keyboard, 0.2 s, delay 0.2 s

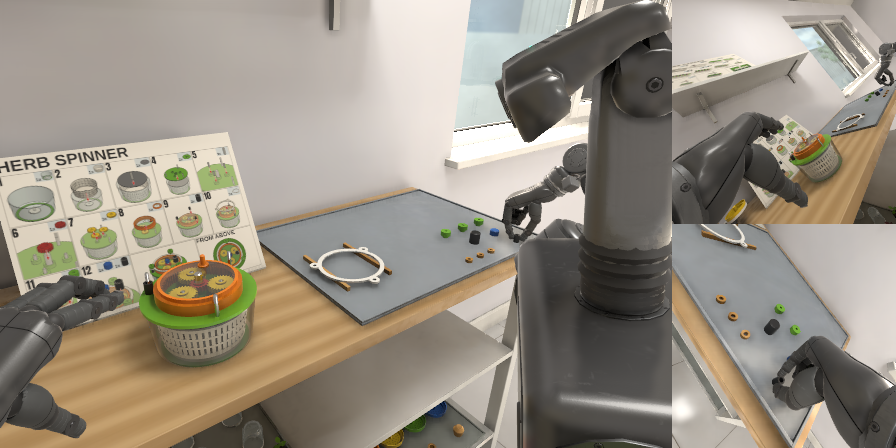R 448 442 960, 0 100 0, -88 0 48, 2, tips 15 32 124, 16 56 125, 6 44 73, -10 41 65, -21 39 59. L -223 286 323, 12 64 76, -10 76 -64, 96, tips 15 12 123, 21 -106 124, 4 -106 125, -13 -107 122, -28 -104 102. Base. Camera 467, 1 40 92, 100 -2 0

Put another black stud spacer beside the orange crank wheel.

R> a6 r20 s4 q1 x2 middle 0 0 -1 ring 0 0 -2 little 1 1 -1
